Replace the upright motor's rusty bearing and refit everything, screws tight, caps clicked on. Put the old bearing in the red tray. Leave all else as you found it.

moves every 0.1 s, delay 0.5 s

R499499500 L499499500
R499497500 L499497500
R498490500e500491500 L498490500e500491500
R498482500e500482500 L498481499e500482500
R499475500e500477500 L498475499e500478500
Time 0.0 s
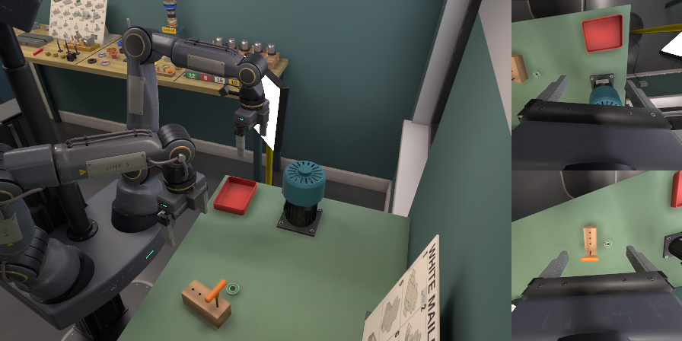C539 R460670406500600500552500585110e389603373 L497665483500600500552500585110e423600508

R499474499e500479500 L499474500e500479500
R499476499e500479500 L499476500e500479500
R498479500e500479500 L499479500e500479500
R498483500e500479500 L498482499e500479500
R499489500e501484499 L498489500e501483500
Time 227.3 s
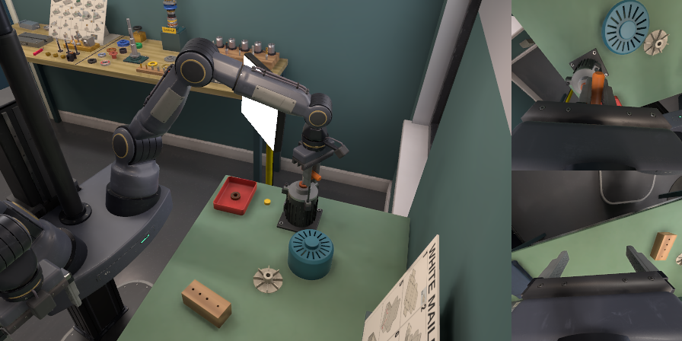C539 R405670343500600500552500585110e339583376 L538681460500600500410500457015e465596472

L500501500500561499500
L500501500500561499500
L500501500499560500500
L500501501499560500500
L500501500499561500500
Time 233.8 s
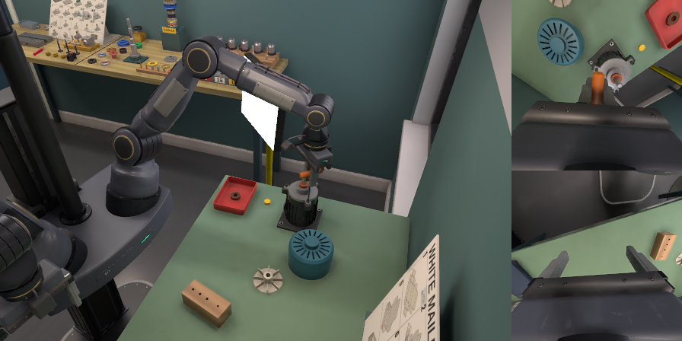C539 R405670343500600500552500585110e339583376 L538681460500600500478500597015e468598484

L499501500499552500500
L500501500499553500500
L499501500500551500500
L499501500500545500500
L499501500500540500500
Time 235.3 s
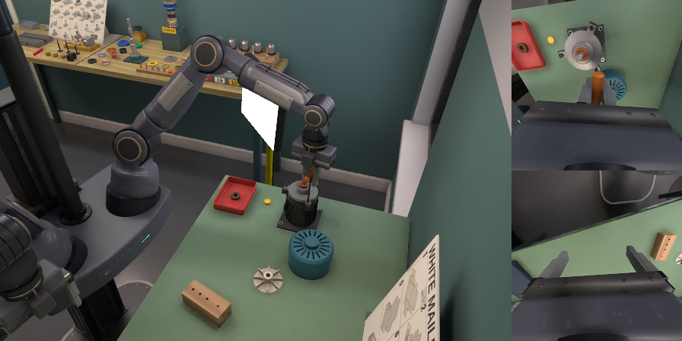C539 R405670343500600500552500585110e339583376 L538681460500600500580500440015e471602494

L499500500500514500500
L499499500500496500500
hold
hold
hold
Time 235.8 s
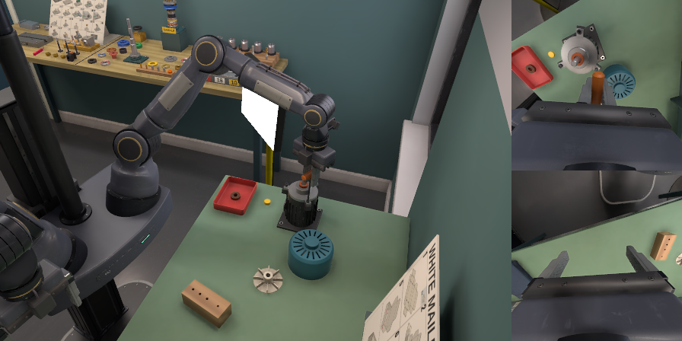C539 R405670343500600500552500585110e339583376 L538681460500600500564500423015e471602495

hold
L499495501
L499491501499496500500
L501489501500475500500
L504491501500454500500
L507494502500443500500
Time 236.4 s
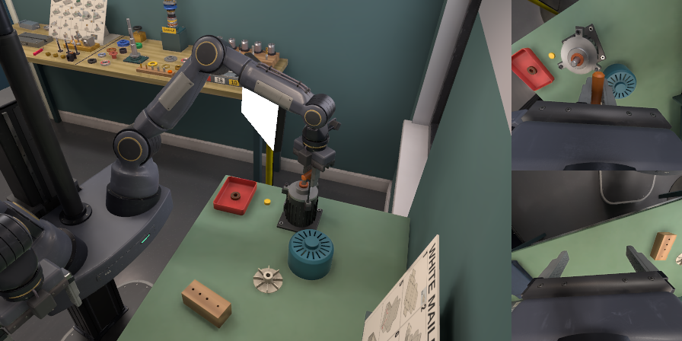C539 R405670343500600500552500585110e339583376 L538681460500600500565500424015e471602495

L510497505500442500500
L513499508501442500500
L513499511501442500500
L513499514500441500500
L512499518500441499500
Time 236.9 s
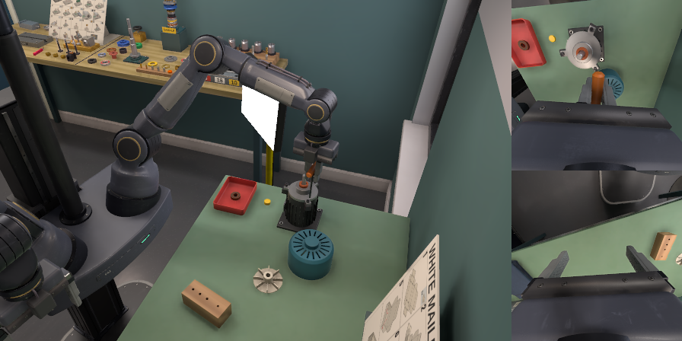C539 R405670343500600500552500585110e339583376 L540678460500600500596500472015e471601492

L508500520500442499500
L504499522500442500500
L501498522500441500500
L498499520500442500500
L495499518500441500500
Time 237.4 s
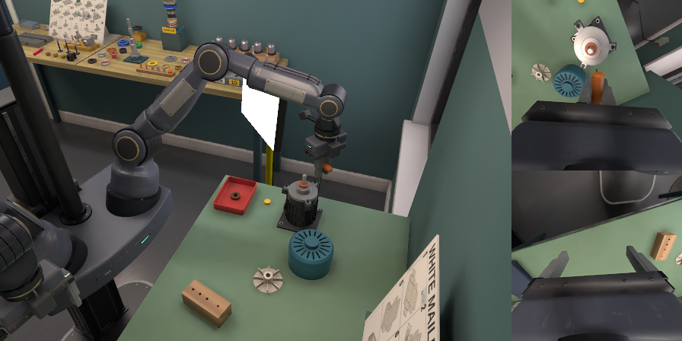C539 R405670343500600500552500585110e339583376 L548677467500600500570500572015e474603488

L493499515500442500500
L493499511500442500500
L493499508500441500500
L495499505501441500500
L497499502501442500500
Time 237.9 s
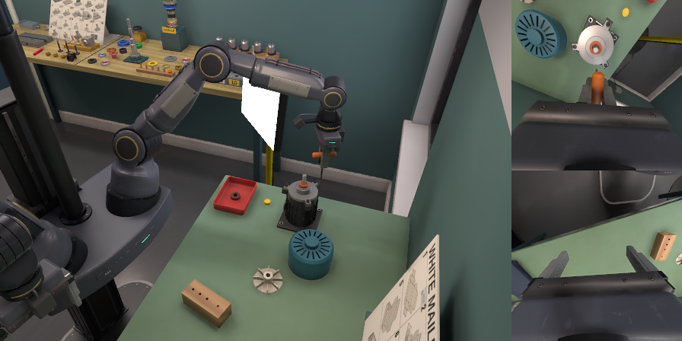C539 R405670343500600500552500585110e339583376 L549678477500600500479500598015e473602487

L499500500500441500500
L499501500500441500500
L499501501500441500500
L499501500500441500500
L499501500500442499500
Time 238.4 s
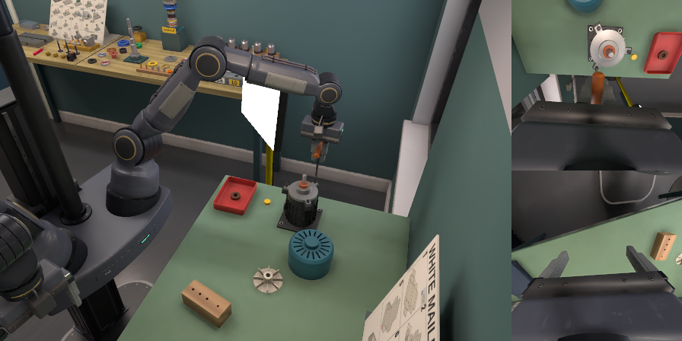C539 R405670343500600500552500585110e339583376 L546678481499600500401499516015e470599483

L499501500501444500500
L499500500500465500500
L499499500500488500500
hold
hold
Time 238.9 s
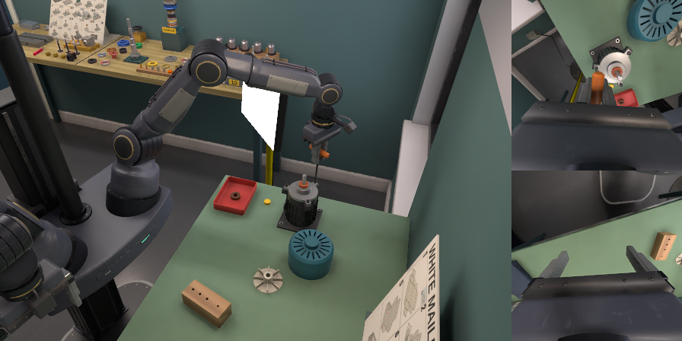C539 R405670343500600500552500585110e339583376 L546678481499600499431499427015e470600478

L499501500
L499503500
L498504501
L498505501
hold
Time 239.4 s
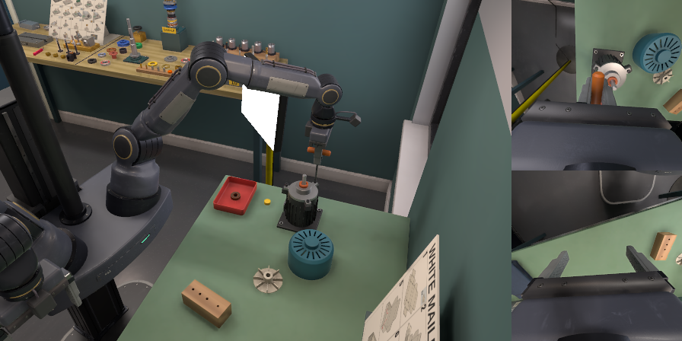C539 R405670343500600500552500585110e339583376 L546679481500600500468500405015e470600475

hold
hold
L499501500501524500500
L499501500500549500500
L499501501500560500500
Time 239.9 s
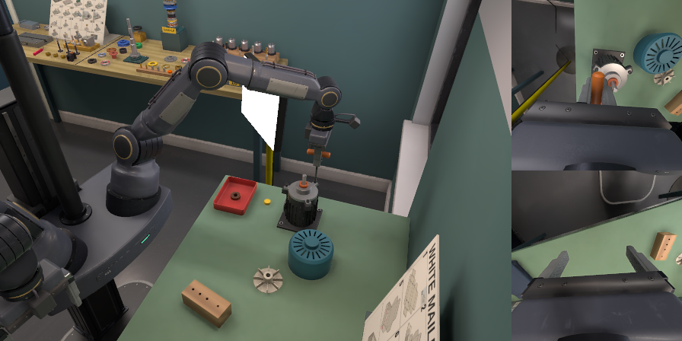C539 R405670343500600500552500585110e339583376 L546680481500600499467500405015e471600475

L499501501500561500500
L499501501500560500500
L499501501500561500500
L500501501500560500500
L500501500500561500500
L500501500500561500500
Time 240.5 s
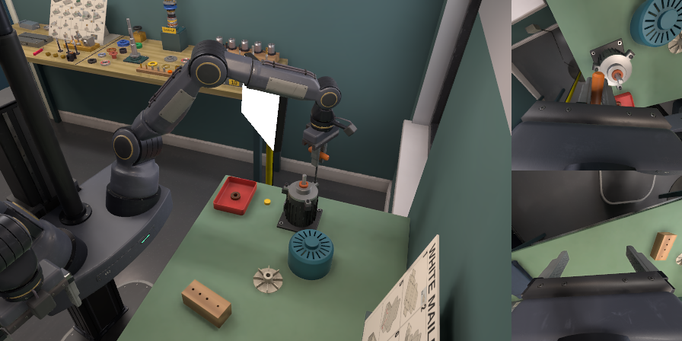C539 R405670343500600500552500585110e339583376 L546680481500600500415500447015e471600480

L500501500499561500500
L500501500499561500500
L499501500499561499500
L499501500500561499500
L499501500500561500500
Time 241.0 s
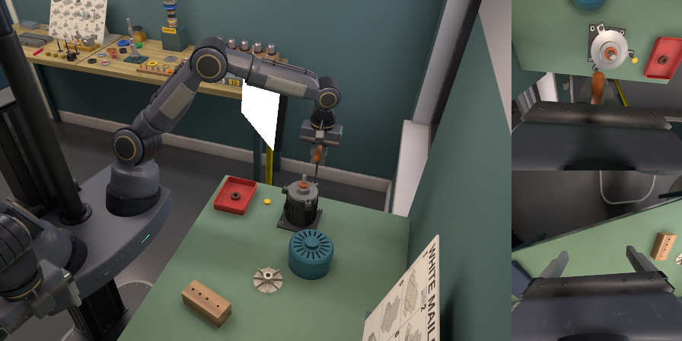C539 R405670343500600500552500585110e339583376 L546681481500600500414499552015e471600486

L500501500500561500500e503505514
L499501500499560500500
L499501500499561500500
L499501500500561500500
L499501499500560500500
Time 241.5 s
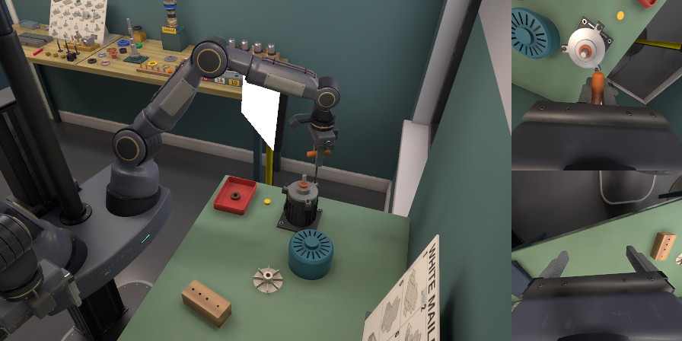C539 R405670343500600500552500585110e339583376 L546681481500600501509499600015e471601491

L499501500500560500500
L499501500499560500500
L499501500499562500500
L499501500500561500500
L499500500500556500500
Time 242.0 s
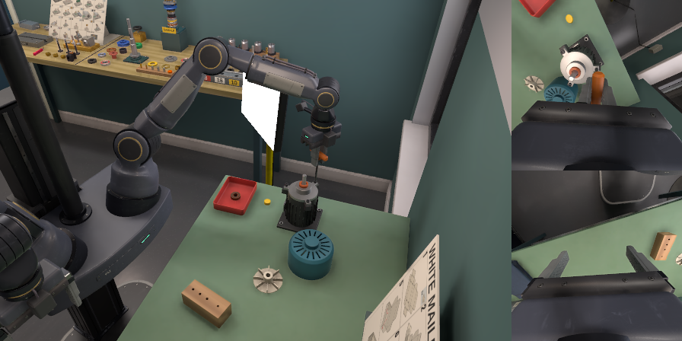C539 R405670343500600500552500585110e339583376 L546681481500600501593500536015e472603497

L499497500500535500500
L499494500500509500500
L499493500500478500500
L498496500500453500500
L499498500500442500500
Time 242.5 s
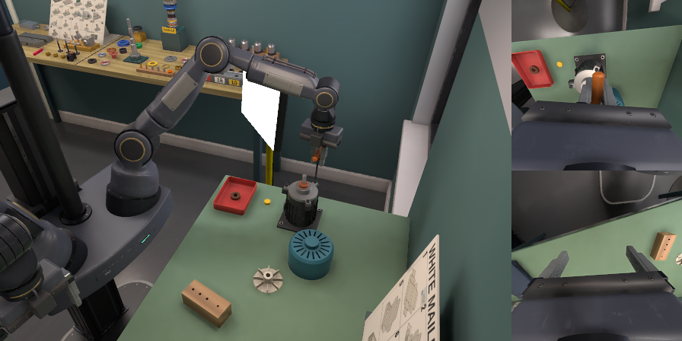C539 R405670343500600500552500585110e339583376 L546681481500600500575500434015e472605502

L499499500500441500500
L499499500500441500500
L499499500501440500500
L499499500501440500500
L499499500500440500500
